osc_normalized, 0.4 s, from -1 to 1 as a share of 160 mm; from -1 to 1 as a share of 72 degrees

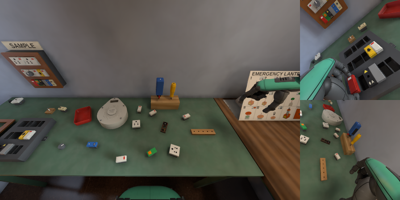R 412 -422 238, -2 -1 -100, 64 77 -2, 43, tips 15 7 125, 15 87 125, 6 44 74, -10 40 66, -22 39 59. L 311 739 67, 1 0 -100, -100 -1 -1, 26, tips 15 -18 124, 16 -72 125, 6 -45 62, -10 -42 56, -22 -42 51. Base. Head 0 38. Camera 133 0 537, 72 0 -70, 0 -100 0

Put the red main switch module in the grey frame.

[0.000, 0.000, 0.000, 0.000, 0.000, 0.000, 0.09, 0.000, 0.000, 0.000, 0.000, 0.000, 0.000, 0.000, 0.000, 0.000, 0.000, 0.000, 0.000, 0.000, 0.000, 0.000, 0.002, -0.001, -0.046, 0.000, 0.000, 0.007, 0.45, -0.012, 0.143, 0.030, -0.016, -0.145, 0.037, 0.000, 0.000, 0.000, 0.000, 0.000, 0.000, 0.000, 0.000, 0.000, 0.000, 0.000, 0.000, 0.000, 0.000]
